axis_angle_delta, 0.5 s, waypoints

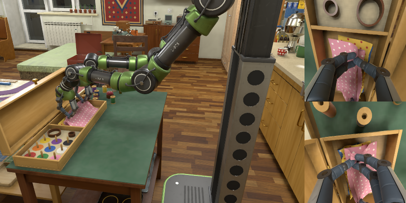R 708 -95 832, -1 1 -100, -100 1 1, 0, tips 0 -10 141, 12 7 142, -12 -2 145. L 709 87 832, 0 0 -100, 100 -1 0, 0, tips 0 4 141, 12 -6 143, -12 -5 144. Base. Camera 172 1022 1371, 12 -90 -42, -99 -14 1

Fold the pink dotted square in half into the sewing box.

right position: 1.8 0.0 -2.1; rotation: 0.05 -0.99 0.15 0.2; thumb: 0.0 2.1 -1.2; index: 0.0 -0.7 -0.3; middle: 0.0 -2.1 -1.3
left position: 1.8 0.1 -2.1; rotation: -0.20 -0.96 0.21 0.2; thumb: 0.0 -2.0 -1.2; index: 0.0 1.6 -0.8; middle: 0.0 1.8 -0.9
base: 0.0 0.0 0.0
